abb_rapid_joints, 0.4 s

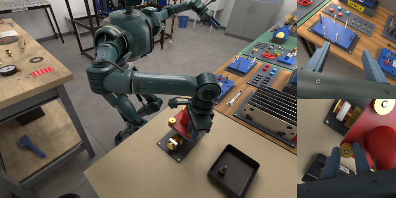R joints 104 60 -102 79 -83 91 170, 511 -413 898, 1 0 -100, -47 88 -1, 25. L joints 122 92 -99 128 -111 64 40, 464 381 1047, 84 0 -55, 0 -100 -1, 60. Torso joints 281. Base. Camera 503 -777 1354, -31 67 -67, 90 43 1
T_ROB_R: MoveAbsJ [104.1,59.8,-101.8,78.5,-83.4,91.4,170.3], vmax, fine, tool0;
T_ROB_R: g_MoveTo 25.2;
T_ROB_L: MoveAbsJ [122.5,92.4,-98.6,128.1,-111.2,64.2,40.4], vmax, fine, tool0;
T_ROB_L: g_MoveTo 60.2;
Set_torso [280.6];
Set_base [0.0,0.0,0.0];

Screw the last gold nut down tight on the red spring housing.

T_ROB_R: MoveAbsJ [104.1,59.7,-101.8,78.5,-83.4,91.4,169.9], vmax, fine, tool0;
T_ROB_R: g_MoveTo 40.2;
Set_base [0.0,0.1,0.0];
